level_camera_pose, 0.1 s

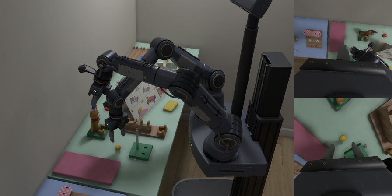R -142 1107 1280, 0 100 0, 72 0 69, 55. L -222 839 1181, -33 94 9, 25 0 97, 0. Base. Camera 1191, 0 57 82, 100 0 0
R464777570500600500572500569055 L444710545467594509525500597000 B500500500

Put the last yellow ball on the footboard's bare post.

R464778570
